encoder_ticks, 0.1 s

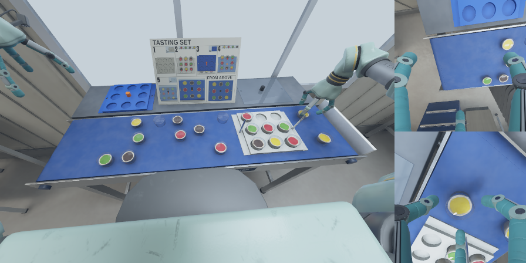R joints 93 64 -98 62 -119 104 -37, 508 -571 54, 0 0 -100, -100 -5 0, 77, tips 0 -47 146, 40 23 146, -40 23 146. L joints 125 53 -112 68 -120 130 -101, 520 457 271, 0 0 -100, 39 -92 0, 142, tips 0 82 147, 71 -41 147, -71 -41 147. Torso joints 361. Base. Camera 99 -6 506, 58 -5 -81, -8 -100 0
3105,2776,936,2757,695,3226,1623,77,0,-47,146,40,23,146,-40,23,146,3471,2647,770,2821,679,3525,903,142,0,82,147,71,-41,147,-71,-41,147,361,0,0,2048

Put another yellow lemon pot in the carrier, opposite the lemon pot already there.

3089,2775,940,2754,701,3210,1629,55,0,-35,146,30,17,146,-30,17,146,3471,2647,770,2821,679,3525,903,142,0,82,147,71,-41,147,-71,-41,147,361,0,0,2048
